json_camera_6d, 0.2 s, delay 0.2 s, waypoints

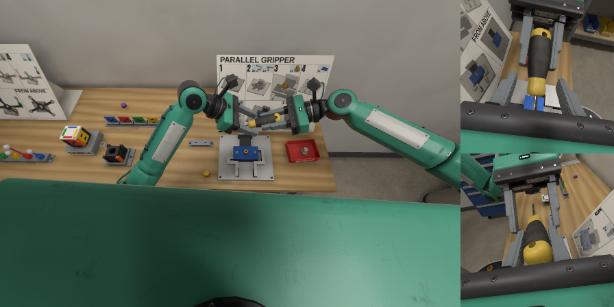R 110 -101 568, -94 16 31, -1 -89 45, 34. L 73 -95 572, 83 25 50, 0 89 -45, 60. Base. Head 4 63. Camera 678, 0 -45 -89
{"right": {"position": [0.110, -0.101, 0.568], "rotation": [-0.347, -0.417, -0.840, -0.009, -0.894, 0.448], "gripper": 0.034}, "left": {"position": [0.073, -0.095, 0.572], "rotation": [0.556, -0.378, -0.740, -0.001, 0.891, -0.455], "gripper": 0.060}, "base": [0.000, 0.000, 0.000], "head": [0.062, 1.100]}

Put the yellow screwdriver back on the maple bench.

{"right": {"position": [0.109, -0.101, 0.568], "rotation": [-0.349, -0.411, -0.842, -0.012, -0.897, 0.443], "gripper": 0.000}, "left": {"position": [0.074, -0.093, 0.575], "rotation": [0.556, -0.377, -0.741, -0.001, 0.891, -0.454], "gripper": 0.060}, "base": [0.000, 0.000, 0.000], "head": [0.060, 1.098]}
